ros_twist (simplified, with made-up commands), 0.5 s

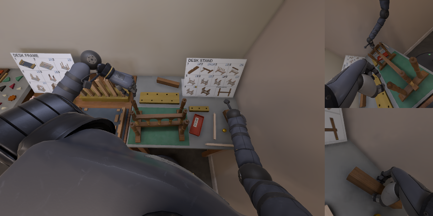R 596 -266 28, 2 -1 -100, 62 -79 2, 27, tips 15 24 125, 24 66 125, 7 66 125, -9 40 60, -21 40 54. L 341 337 292, 3 -8 -100, -27 96 -8, 10, tips 15 -29 124, 15 -64 125, 6 -43 74, -10 -41 65, -21 -39 59. Base. Head 27 62. Camera 107 30 801, 42 22 -88, 46 -89 0

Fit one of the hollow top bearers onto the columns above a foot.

right_twist: {linear: {x: -0.012, y: 0.037, z: 0.057}, angular: {x: -0.01, y: 0.02, z: 0.28}}
right_gripper: {position: 0.012}
right_thumb: {thumb_x: 0.000, thumb_y: 0.000, thumb_z: 0.000}
right_index: {index_x: 0.000, index_y: 0.000, index_z: 0.000}
right_middle: {middle_x: 0.000, middle_y: 0.000, middle_z: 0.000}
right_ring: {ring_x: 0.000, ring_y: 0.002, ring_z: -0.002}
right_little: {little_x: -0.001, little_y: 0.003, little_z: -0.004}
left_twist: {linear: {x: 0.000, y: 0.000, z: 0.000}, angular: {x: 0.00, y: 0.00, z: 0.00}}
left_gripper: {position: 0.009}
left_thumb: {thumb_x: 0.000, thumb_y: 0.000, thumb_z: 0.000}
left_index: {index_x: 0.000, index_y: 0.000, index_z: 0.000}
left_middle: {middle_x: 0.000, middle_y: 0.000, middle_z: 0.000}
left_ring: {ring_x: 0.000, ring_y: 0.000, ring_z: 0.000}
left_little: {little_x: 0.000, little_y: 0.000, little_z: 0.000}
cmd_vel: {linear: {x: 0.000, y: 0.000}, angular: {z: 0.000}}
head: {pan: 0.00, tilt: 0.00}
